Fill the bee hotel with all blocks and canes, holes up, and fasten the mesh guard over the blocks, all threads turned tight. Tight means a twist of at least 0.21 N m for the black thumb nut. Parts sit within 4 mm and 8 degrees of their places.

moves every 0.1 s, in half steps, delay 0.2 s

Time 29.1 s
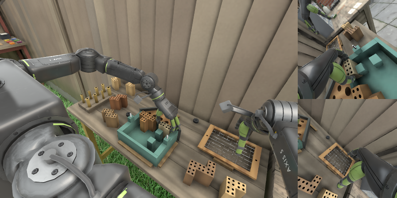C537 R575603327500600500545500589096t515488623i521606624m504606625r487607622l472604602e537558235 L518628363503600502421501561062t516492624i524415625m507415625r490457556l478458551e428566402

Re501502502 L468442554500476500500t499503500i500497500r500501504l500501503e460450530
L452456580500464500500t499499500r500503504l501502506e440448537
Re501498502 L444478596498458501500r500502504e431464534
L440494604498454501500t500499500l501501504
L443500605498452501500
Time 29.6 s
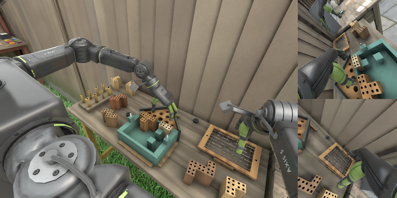C537 R575603327500600500545500589096t515488623i521606624m504606625r487607622l472604602e537559235 L510618376502600502409501542077t515500624i524407625m507408625r490460562l479461556e414555410

L440506604500448503500r500499501
L440502604500444500500r500499501e439480515
L440502604500444500500e441480511
L440502604498444501500
L440504604498444501500
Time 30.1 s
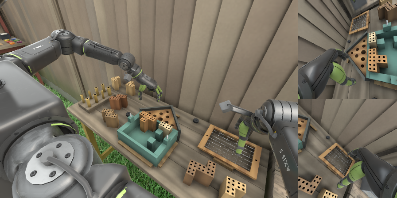C537 R575603327500600500545500589096t515488623i521606624m504606625r487607622l472604602e537559235 L495618406501600502400501494077t515499624i524407625m507408625r490460566l479461559e395550416

L440506604500444500500
L440504604500446500500e465500503
L440504604500446500500e471498501
L440502604500450500500e478502501
L440504604500456500500
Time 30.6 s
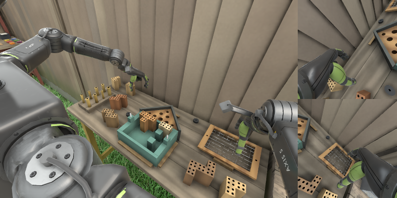C537 R575603327500600500545500589096t515488623i521606624m504606625r487607622l472604602e537558235 L479620435500600500417500445077t515499624i524407625m507408625r490460566l479461559e384550418

L444506599500462500500
L450512584500468500500
L468516554500480500500
L486518521
L495512504
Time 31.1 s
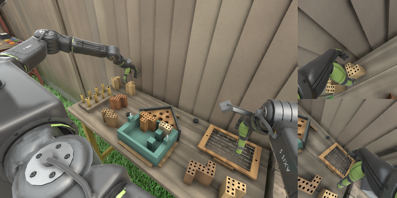C537 R575603327500600500545500589096t515488623i521606624m504606625r487607622l472604602e537559235 L465623461500600500442500418077t515499624i524407625m507408625r490460566l479461559e380554418

hold
hold
hold
L497498500500498500500
L497502500t500495500i500505500m500505500
L498518497e507502500
